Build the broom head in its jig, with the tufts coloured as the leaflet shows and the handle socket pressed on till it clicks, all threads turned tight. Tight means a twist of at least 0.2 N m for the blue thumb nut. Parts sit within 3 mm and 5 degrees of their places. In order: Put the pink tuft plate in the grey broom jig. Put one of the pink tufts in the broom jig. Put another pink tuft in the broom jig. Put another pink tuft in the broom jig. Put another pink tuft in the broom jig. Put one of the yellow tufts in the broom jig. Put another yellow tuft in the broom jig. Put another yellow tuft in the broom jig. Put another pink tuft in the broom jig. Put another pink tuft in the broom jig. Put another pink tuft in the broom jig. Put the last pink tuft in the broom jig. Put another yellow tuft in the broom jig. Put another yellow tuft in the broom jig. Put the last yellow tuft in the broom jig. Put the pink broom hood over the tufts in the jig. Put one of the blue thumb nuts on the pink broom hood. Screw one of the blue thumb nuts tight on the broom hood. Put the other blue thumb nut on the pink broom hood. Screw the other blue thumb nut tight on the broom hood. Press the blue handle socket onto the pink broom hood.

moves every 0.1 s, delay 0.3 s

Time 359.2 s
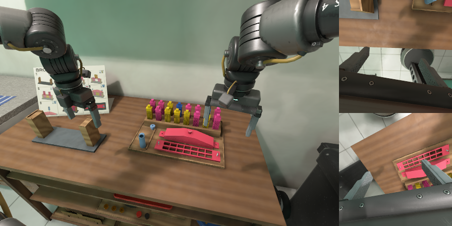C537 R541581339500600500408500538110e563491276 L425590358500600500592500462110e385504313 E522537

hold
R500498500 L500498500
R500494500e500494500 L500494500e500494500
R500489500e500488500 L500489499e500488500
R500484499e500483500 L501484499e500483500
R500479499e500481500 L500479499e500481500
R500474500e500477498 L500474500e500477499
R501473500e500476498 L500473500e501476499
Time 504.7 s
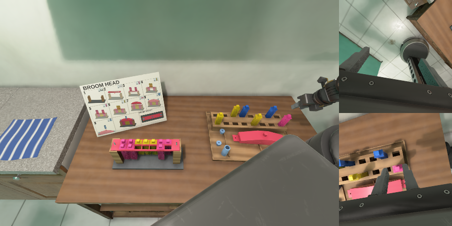C550 R660652387501590543600500497031e639557306 L351585251500600500586500550110e362499192 E470550

R500514499499500500500
R499506499
R500501499
hold
hold
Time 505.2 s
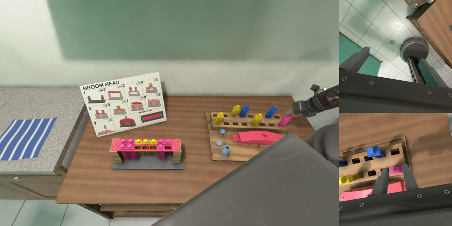C550 R660663386501591542600500497031e635557315 L351585250500600500586500550110e362499191 E470550

R500506501
R500512501
R500514501
R500512500
R500507499
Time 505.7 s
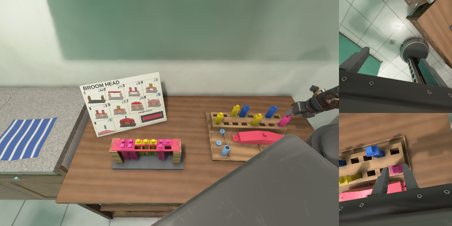C550 R660666387501591542600500497031e632558319 L351585251500600500586500550110e362499192 E470550

hold
hold
R500499500500499500469
R500500500
hold
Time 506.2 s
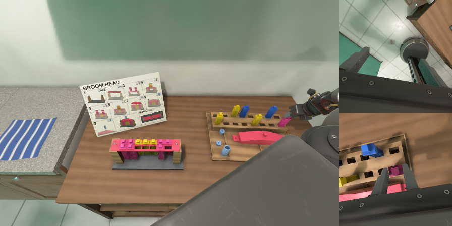C550 R660669387501591542600500497031e630560322 L351585251500600500586500550110e362499192 E470550

hold
hold
hold
R500498500
R500492500
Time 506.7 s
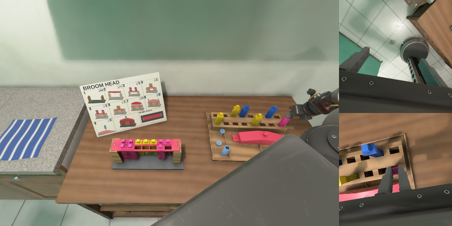C550 R660669387501591542600500497013e630561322 L351585251500600500586500550110e362499191 E470550

R500483500
R500468500501501500500e519485472 Le500501500
R499454499
R501441500500500499500
R498439500
R491445500
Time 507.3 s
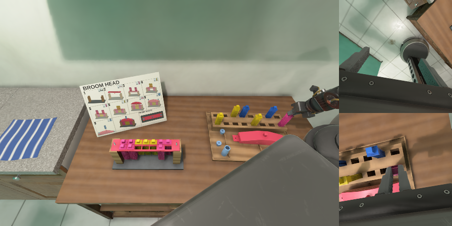C550 R660663387501591542600500497013e635557315 L351585251500600500587500550110e362499191 E470550

R483450502
R469461502
R457473502
R448485502500499501500e501502498
R444495502
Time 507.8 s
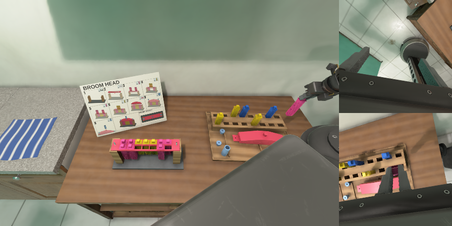C550 R657632387502590543600499497013e642547300 L351585251500600500586500550110e362499192 E470550

R442500503
R443501502
R442501501
R443500500
R444500499
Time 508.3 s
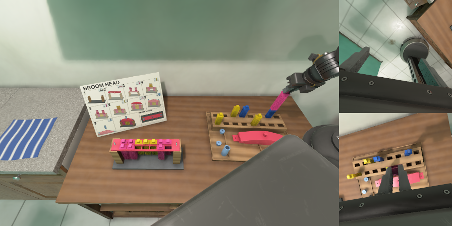C550 R630625387501590543600500498013e642547300 L351585251500600500586500550110e362499192 E470550

R444500497
R445500494
R444500492500499500500
R444500490
R445500487
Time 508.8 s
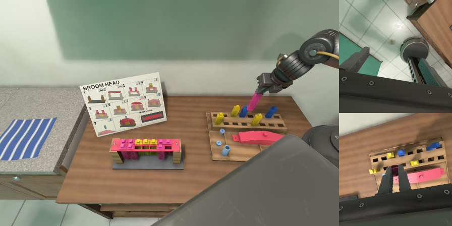C550 R599625387501590543600500498013e637549312 L351585251500600500586500550110e362499192 E470550

R446500484
R446501482499500500500e464502540 Le500501500
R447501480e458488541 Le500501499
R448499478e451476541 Le500501501
R450499475e443471540
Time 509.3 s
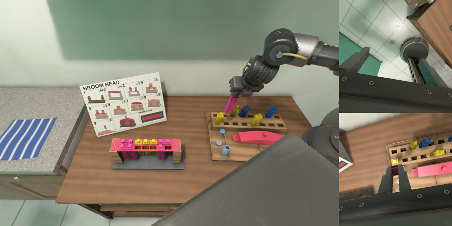C550 R570625381501590543600500498013e624554330 L351585251500600500586500550110e362499191 E470550

R452499473e435470537
R453500471499499500500e426466531
R453500469e417463525
R454499467e407461516
R453499467e398461504
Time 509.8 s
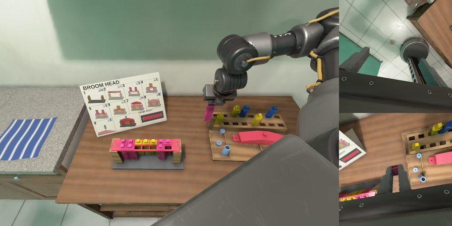C550 R542625368501590543600500499013e596543351 L351585251500600500586500550110e362499191 E470550

R454500467e402470494
R454499468e410480485
R456500468e416482476
R460502471e429488474
R469508478
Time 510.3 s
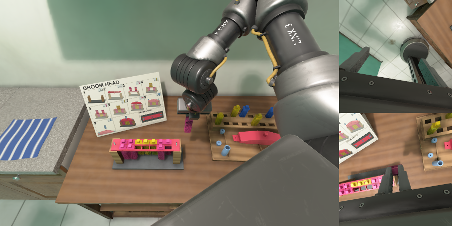C550 R517625351500591543600500500013e546523357 L351585251500600500586500550110e362499191 E470550

R479515485
R490517493
R498514498500499500500
R501507500
R501502500
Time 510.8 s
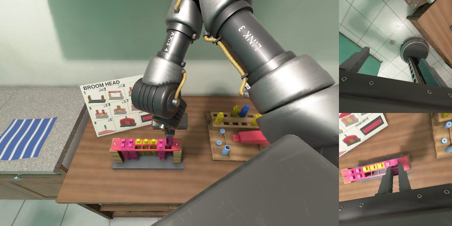C550 R499628338501591542600500499013e513521348 L351585251500600500586500550110e362499192 E470550

hold
hold
R499502500
R499505501
R500509502
